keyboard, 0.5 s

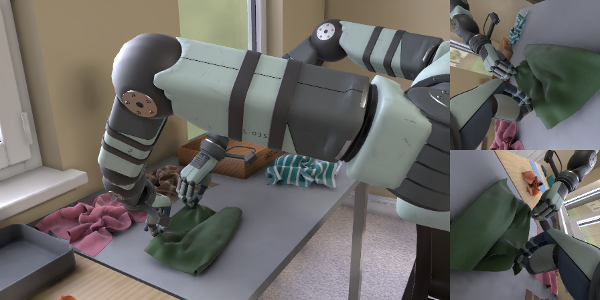R -91 438 897, -18 98 10, -67 -5 -74, 0, tips 13 37 102, 17 48 105, 4 47 104, -11 44 102. L -162 438 763, -19 97 15, -42 6 -90, 0, tips 12 -40 102, 18 -49 106, 3 -45 104, -11 -42 102. Base. Camera 1223, -1 33 94, 100 4 0

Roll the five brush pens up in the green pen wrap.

R> d11 r14 s5 i2 j2 L> d10 r14 s5 j1
